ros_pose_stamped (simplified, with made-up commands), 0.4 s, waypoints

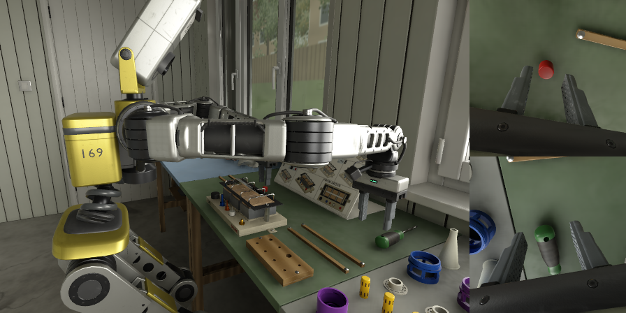R 562 -340 82, 0 0 -100, -17 98 0, 53. L 517 139 44, 0 0 -100, -3 100 0, 36. Base. Camera -6 -779 398, 38 89 -23, 92 -39 -1
right_pose: {position: {x: 0.5617, y: -0.3405, z: 0.0824}, orientation: {x: -0.087, y: 0.996, z: 0.000, w: 0.001}}
right_gripper: {position: 0.0525}
left_pose: {position: {x: 0.5169, y: 0.1394, z: 0.0444}, orientation: {x: -0.016, y: 1.000, z: 0.000, w: 0.001}}
left_gripper: {position: 0.0360}
base: {forward: 0.0000, left: 0.0000, turn_left: 0.000}

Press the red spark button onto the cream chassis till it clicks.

right_pose: {position: {x: 0.5619, y: -0.3403, z: 0.0823}, orientation: {x: -0.087, y: 0.996, z: 0.000, w: 0.001}}
left_pose: {position: {x: 0.5189, y: 0.1376, z: 0.0195}, orientation: {x: -0.016, y: 1.000, z: 0.000, w: 0.001}}
